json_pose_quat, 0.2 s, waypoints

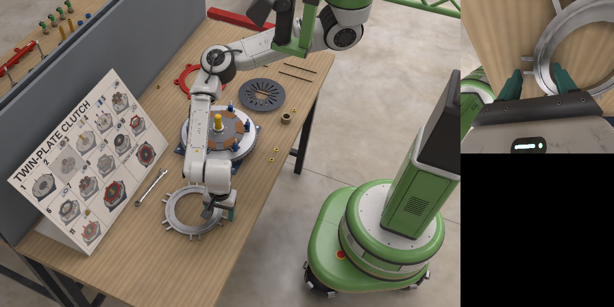R 496 483 13, 0 0 -100, 98 18 0, 64. Base. Camera 165 1132 1250, 26 -56 -79, -91 -42 0
{"arm": {"position": [0.496, 0.483, 0.013], "rotation": [0.001, -0.641, -0.768, 0.000], "gripper": 0.064}, "base": [0.000, 0.000, 0.000]}

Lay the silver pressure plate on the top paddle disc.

{"arm": {"position": [0.496, 0.483, 0.012], "rotation": [0.001, -0.641, -0.768, -0.001], "gripper": 0.023}}
